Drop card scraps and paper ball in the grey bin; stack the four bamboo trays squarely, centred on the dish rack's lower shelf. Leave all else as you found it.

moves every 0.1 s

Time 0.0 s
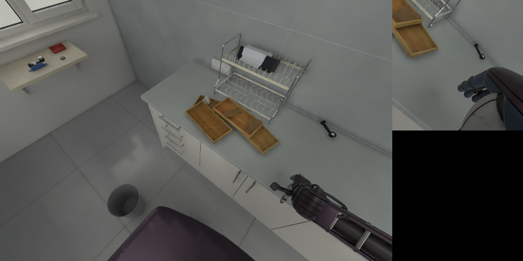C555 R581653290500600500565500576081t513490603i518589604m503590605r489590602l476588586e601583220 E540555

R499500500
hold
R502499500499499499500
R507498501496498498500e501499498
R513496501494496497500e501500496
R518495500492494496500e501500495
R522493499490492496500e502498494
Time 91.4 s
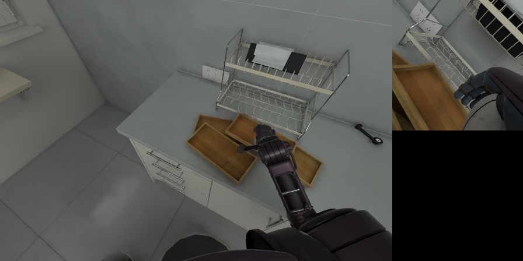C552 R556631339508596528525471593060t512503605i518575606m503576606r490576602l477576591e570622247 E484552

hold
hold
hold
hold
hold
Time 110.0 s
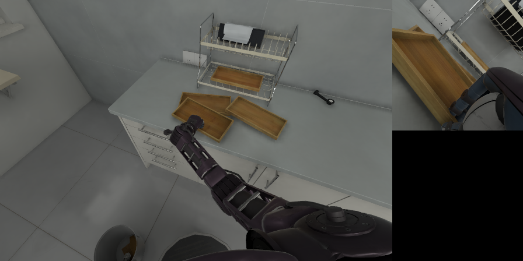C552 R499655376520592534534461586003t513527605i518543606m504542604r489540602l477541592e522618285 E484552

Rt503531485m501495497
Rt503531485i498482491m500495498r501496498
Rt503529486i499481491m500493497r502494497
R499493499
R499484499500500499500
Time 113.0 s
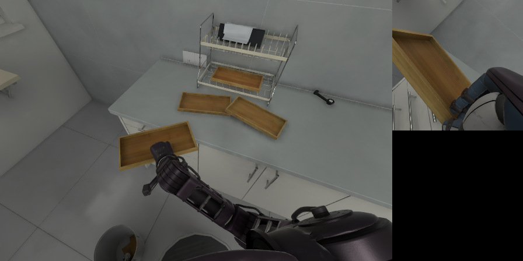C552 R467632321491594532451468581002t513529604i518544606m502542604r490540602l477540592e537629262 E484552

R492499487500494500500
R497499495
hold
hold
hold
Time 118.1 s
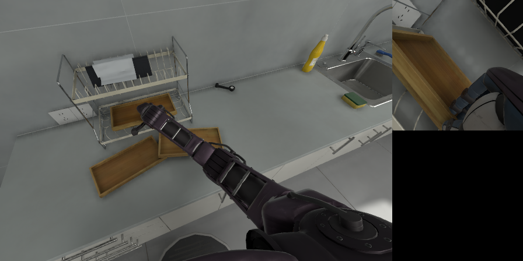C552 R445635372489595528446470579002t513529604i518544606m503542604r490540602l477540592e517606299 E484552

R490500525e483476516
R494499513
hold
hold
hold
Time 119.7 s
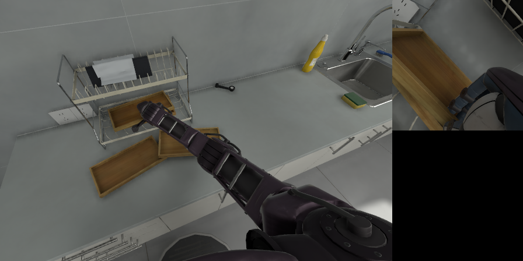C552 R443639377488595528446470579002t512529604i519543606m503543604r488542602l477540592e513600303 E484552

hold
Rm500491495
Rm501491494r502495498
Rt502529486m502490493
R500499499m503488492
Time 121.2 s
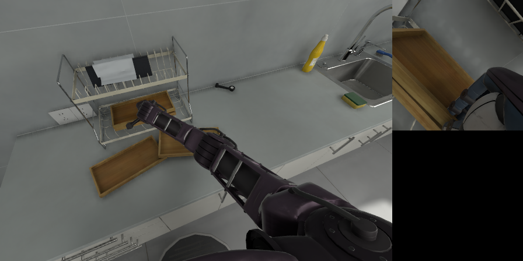C552 R443638377493596525455474586002t512528605i519542606m503542603r490541602l477540592e511596305 E484552

R499504499e496496503
R499505499500501500500e498497501
R500503499
hold
hold
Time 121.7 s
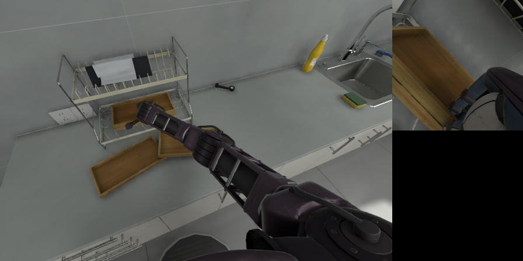C552 R443639377493597524457475587002t512528604i519542606m503542603r490541602l477540592e510594306 E484552

Rt502523491i498488495m501493495r500496497
Rt501508498i499496499m501497499r500499499
Rt500499500i499501500m500501500r500501500l500501500
Rt499497500i498503501m500504501r500503501l500504500
Rt499496499i500506501m499505500r501504500l500505500
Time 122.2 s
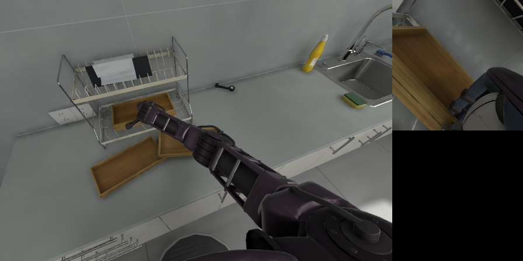C552 R443639377493597524457475587007t513525605i519544606m503544604r490543602l477542592e510594306 E484552

Rt499489499i500518499m500514500r500513500l499517500
Rt500492499i499516497m500512501r500511500l499514500
Rt500498500i498516495m501509501r500507500l500510500
R499500499t501503500i498507498r500506500l501506499
Ri499500502
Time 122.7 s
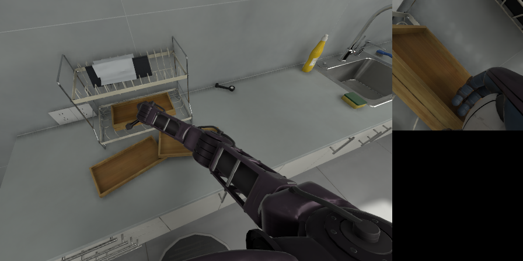C552 R443640377493597525457475587027t513519604i517562603m503557605r490555602l477558592e510594306 E484552

R500497498i500496502
R501488495i500496501l500501500
R504479489
R509480475
R516488460
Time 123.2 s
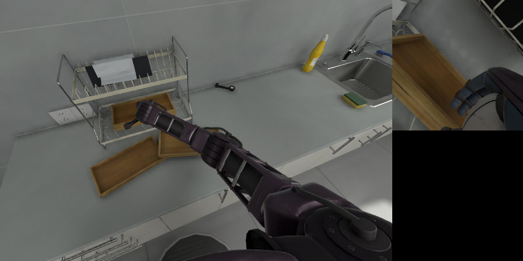C552 R445634371493597525457475587024t513521604i517558605m503557605r490558602l477560591e515597306 E484552

R520495449
R523498447e537525486
R529501451500501500500e539522485
R537504457500502500500e543520484
R545508466501503500500e547518482
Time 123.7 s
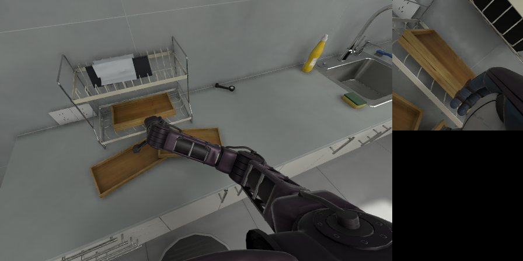C552 R459633349493596526459474587024t513521604i517558605m503557605r490558602l477560591e534609299 E484552

R551511474501504501500e550514480
R554513479501505501500e553509478
R554513481501505501500e553505477
R554513482502505501500
R551512483502504501500
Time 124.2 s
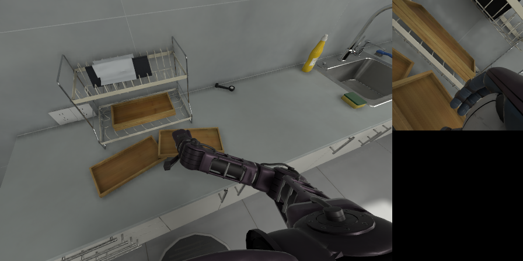C552 R485639339493595529466470589024t513521604i517558605m503557605r490558602l477560591e559613288 E484552

R542509485501503501500
R531507489501503501500
R516504494
hold
R500500500
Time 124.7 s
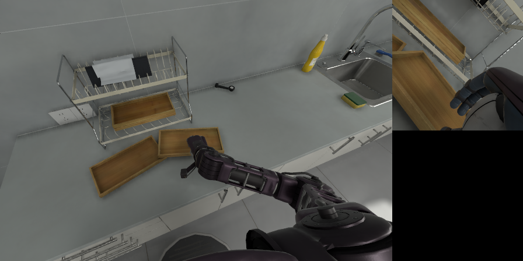C552 R495642335492595531469468590024t513521604i517558605m503557605r490558602l477560591e571612281 E484552

hold
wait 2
R498511503499500500500
R497522507497500500500
R497526509
R497522507498500500500e496501502
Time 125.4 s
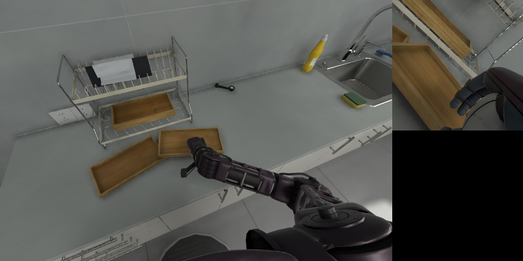C552 R495648337492596528469471591024t513521604i517558605m503557605r490558602l477560591e570613280 E484552

R498518505e497501501
R499515503
R499510502
R499504500
hold
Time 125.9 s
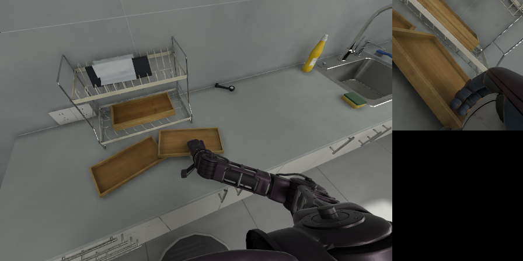C552 R495654339492596527469472591024t513521604i517558605m503557605r490558602l477560591e568614280 E484552

hold
hold
Rt500504500i500496500m500496500r500495500l500495500
hold
Ri500496500r500495500l500495500
Rt500503500i500496500m500496500r500495500l500495500
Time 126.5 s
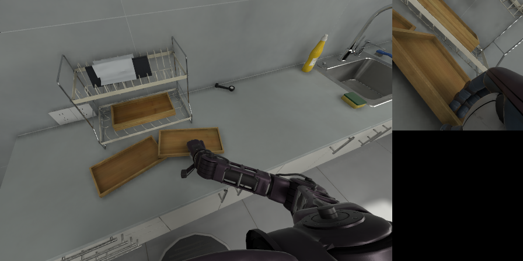C552 R495654339492596527469472591017t513524604i517554605m503553605r490553602l477555592e568614280 E484552

Rt499503500i500496500r500495500l500495500
Ri500496500m500496500r500495500l500495500
Rt500498500i500496500m500496500r500495500l500495500
Rt500498500i500496500m500496500r500495500l500495500
Ri500496500m500496500r500495500l500495500
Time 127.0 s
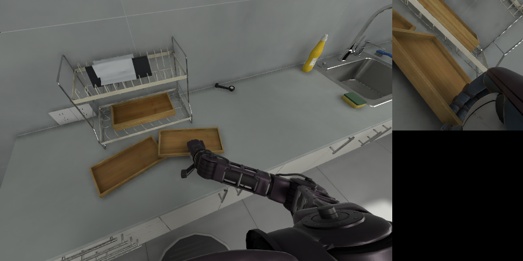C552 R495654339492596527469472591011t513524604i517548605m503547605r490545602l477547592e568614280 E484552

Ri500496500m500496500
Ri500495500m500496500
Rt500502500i500497500m500500501
Rt501510498i500496498m500499499r500498500l500498500
Rt502520494i499491496m500497498
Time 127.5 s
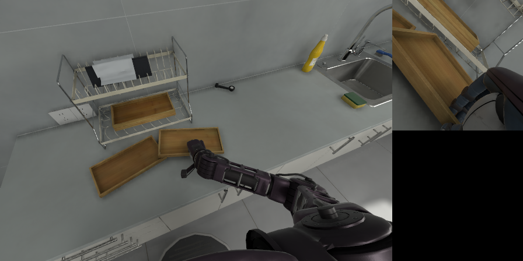C552 R495654339492596527469472591005t513526604i517544605m503544605r490542602l476543592e568614280 E484552

Rt503526489i499487493m501494496
Ri499486493
Rt502524490i500483492m501493497r500497499l500498500
Rr501495498
R500500496500499500500t502524490i500482492
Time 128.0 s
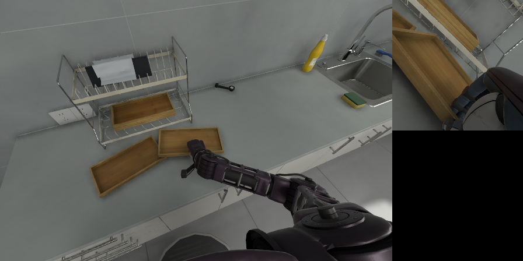C552 R495654339492596527469472591002t513530604i517545605m505543605r490540602l476541592e568614280 E484552

R503499489500498500500t502524489m499492496
R506498481500497499500t502525488i499482491
R509497477500497499500
R508494478501497500500t501526487m502493496
R506489482502497499500
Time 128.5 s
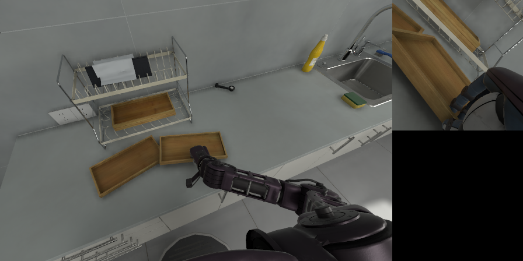C552 R498653330491596527465471589001t514530604i518545606m503542604r490540602l476541592e574613276 E484552

R503480488504496498500
R501470494506494497500
R500466497507494498500e510488509
R500469499506495498500t500525488i498480490m500492495r501495497
R499479499504497499500
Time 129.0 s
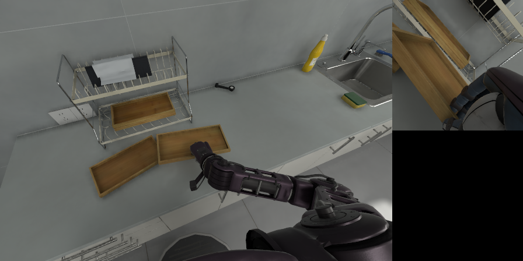C552 R499639328492593535457465583001t514530603i518545606m503543605r490540602l476541592e579608278 E484552

R499489500
hold
R499499500501500500500
hold
hold
